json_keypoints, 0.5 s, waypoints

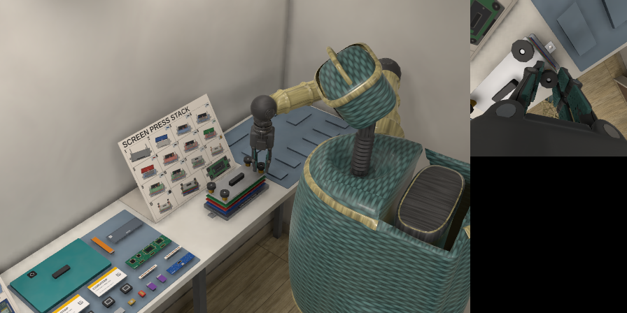R 493 -315 104, -1 0 -100, -90 -43 0, 28. Base. Camera -268 1083 1306, 43 -68 -59, -85 -53 1
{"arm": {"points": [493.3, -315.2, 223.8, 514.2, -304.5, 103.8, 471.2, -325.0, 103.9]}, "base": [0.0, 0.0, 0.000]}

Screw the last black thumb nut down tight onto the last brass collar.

{"arm": {"points": [495.2, -313.0, 223.8, 522.8, -305.0, 103.6, 466.0, -322.4, 104.1]}}
